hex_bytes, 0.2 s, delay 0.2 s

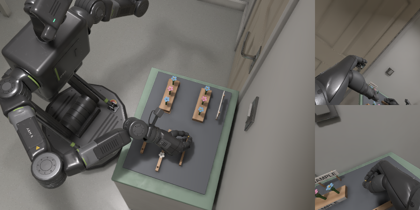R 125 1183 392, 62 64 44, 58 0 -81, 0, tips 15 37 125, 16 57 125, 6 44 74, -10 40 66, -22 40 60. L 30 949 911, 20 9 -97, -96 21 -18, 96, tips 15 12 123, 21 -106 124, 4 -106 125, -13 -107 122, -28 -104 102. Base. Camera 1240, 1 92 40, 100 -1 0

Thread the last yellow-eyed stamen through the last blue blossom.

800800800800800800FFF8008008008008008008008008008008008007FD7F17FF800800800800800800000800800800800800800800800800800800800800800800800800800
